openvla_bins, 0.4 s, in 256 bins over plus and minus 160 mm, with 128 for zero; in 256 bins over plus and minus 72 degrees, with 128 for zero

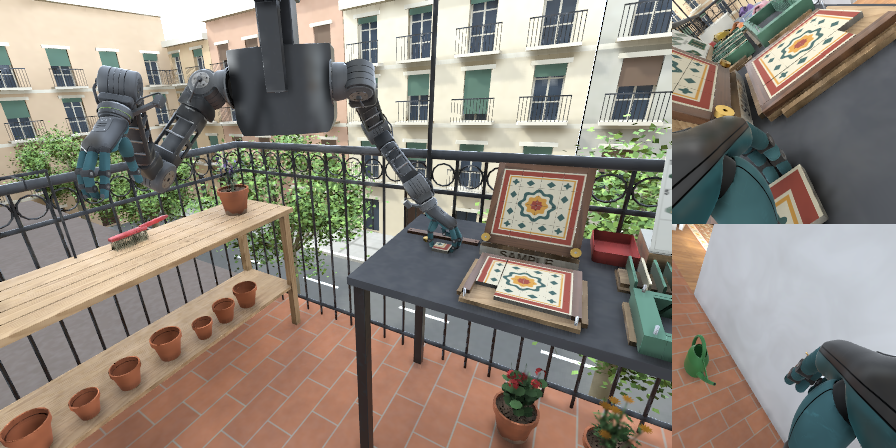R -451 -82 712, 6 93 36, -8 37 -93, 96, tips 15 -12 123, 21 106 124, 4 106 125, -13 107 122. L 368 76 1174, 6 93 37, -82 -16 55, 56, tips 15 -12 124, 24 -83 125, 6 -83 125, -10 -40 66. Base. Camera 533, -6 -93 -36

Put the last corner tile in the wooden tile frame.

128 128 128 128 128 128 255 128 128 128 128 128 128 128 128 128 128 128 128 128 129 128 128 128 128 101 129 120 127 128 134 128 128 133 127 128 128 126 128 128 128
